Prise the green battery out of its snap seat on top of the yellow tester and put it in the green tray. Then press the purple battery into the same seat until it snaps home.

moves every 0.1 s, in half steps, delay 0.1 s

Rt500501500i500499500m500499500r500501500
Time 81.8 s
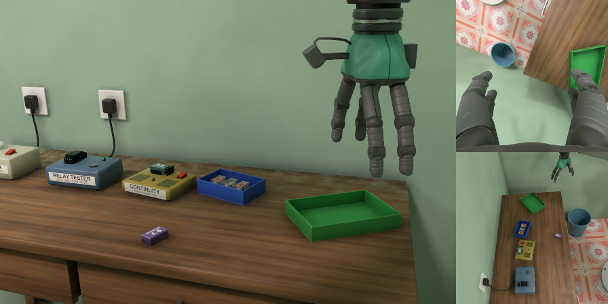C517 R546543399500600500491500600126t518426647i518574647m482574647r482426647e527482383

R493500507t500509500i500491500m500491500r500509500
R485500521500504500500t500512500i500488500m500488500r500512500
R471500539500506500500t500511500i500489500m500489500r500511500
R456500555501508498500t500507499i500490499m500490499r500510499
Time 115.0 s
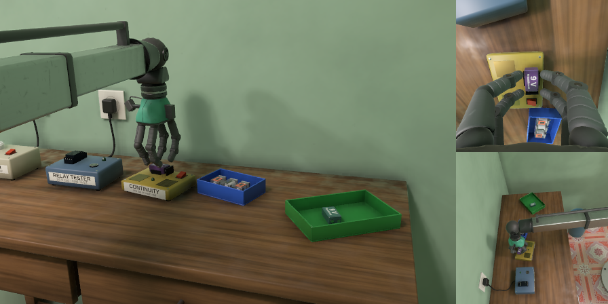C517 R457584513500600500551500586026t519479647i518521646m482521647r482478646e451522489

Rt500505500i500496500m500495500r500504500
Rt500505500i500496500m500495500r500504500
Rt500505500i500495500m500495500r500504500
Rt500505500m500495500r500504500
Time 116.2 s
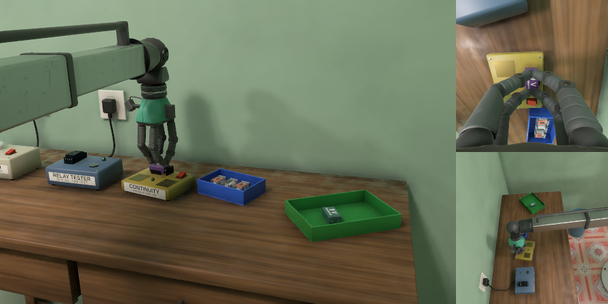C517 R457584513500600500551500586000t519494647i518508647m482506647r482491647e451522489

Rt500505498i500493497m500494497r500504498
Rm500493497r500505498
Rr500504498
Rt500505498i500493497
hold
Rt500504498r500504498
R500502500i500494497
R500510500e502510501
R500512500e502512501
hold
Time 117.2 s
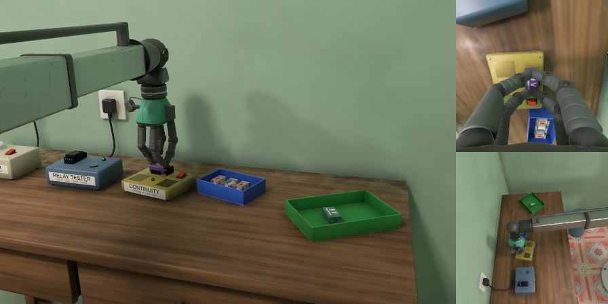C517 R457584513500600500551500586000t519495647i518507647m482504647r482492647e451523489

Rt500509496i500486494m500487494r500512495
Rt500514493i500479490m500480490r500519491
Ri500478489m500480489r500519490
hold
Rt500514493
R501494503e501490503
R501476503e499472502
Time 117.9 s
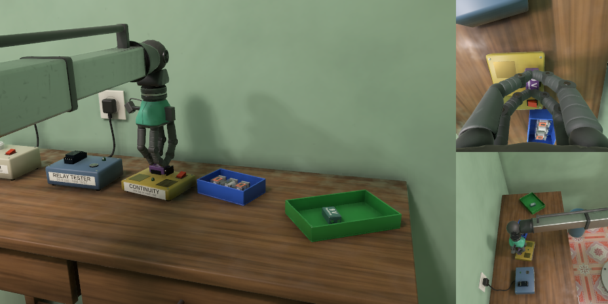C517 R457585513500600501550500586000t519496646i518506646m482503646r482493646e451524489

R500456500e501460503
R498446499e501456503
R501448503e501456503
R500450500e501456503
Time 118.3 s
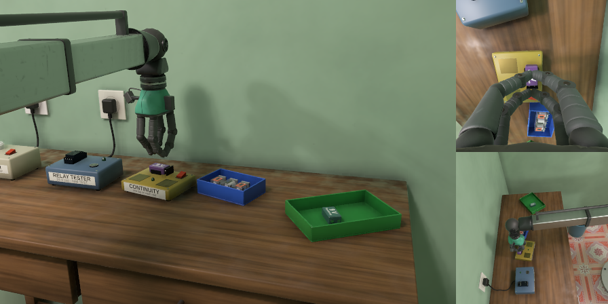C517 R457577513500600500551500586000t519496646i518506646m482503646r482493646e451516489

R501460498e502460501
R500480500e502480501
Rt500512494i500482491m500484491r500515492
Rt500504498i500493497m500494497r500505498
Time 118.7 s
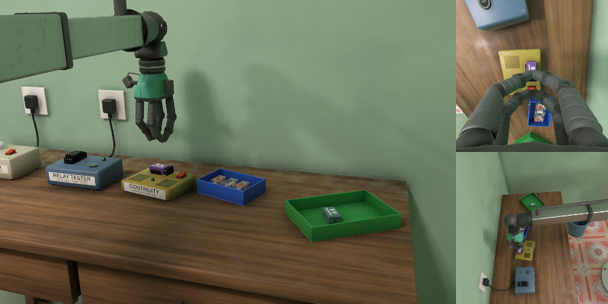C517 R457569513500600500551500586000t519496646i518506646m482503646r482493646e451508489

R500500500t500502499i500495499m500497499r500503499
Ri500495498m500497498r500503498
Rt500502498i500495498m500497498r500503498
Rt500495500i500503500m500505500r500496500
Rt500480501i500520501m500521502r500481502
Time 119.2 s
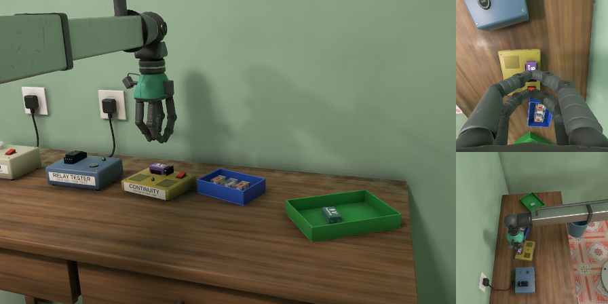C517 R457570513500600500551500586000t519494646i518506647m482505646r482492646e451508489

Rt500472500i500531500m500531501r500471501
Rt500474500i500528500m500529500r500474500
Ri500517499m500518499r500485499
Rm500508499
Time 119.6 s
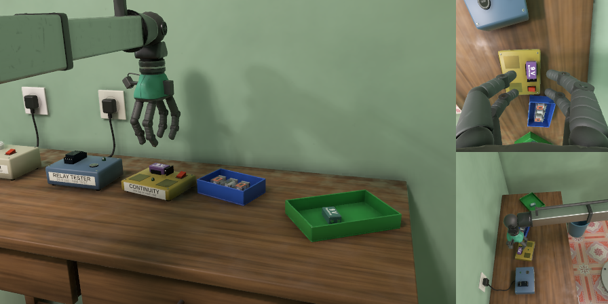C517 R457570513500600500551500586054t519465647i518535647m482534647r482465647e451508489

hold
hold
Ri500499500
Rt500501500m500499500r500501500
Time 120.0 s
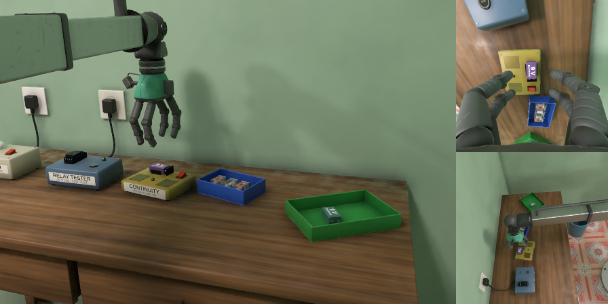C517 R457570513500600500551500586062t519461647i518539647m482539646r482461647e451508489

hold
hold
hold
hold
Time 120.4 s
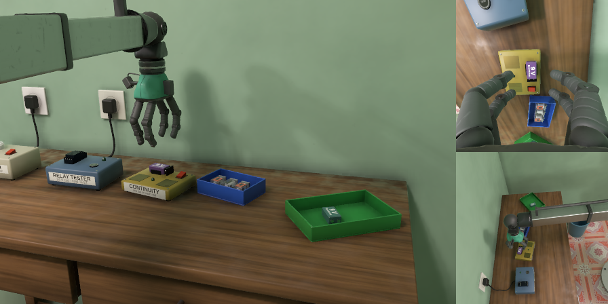C517 R457570513500600500551500586060t519462647i518538647m482538646r482462647e451508489

done
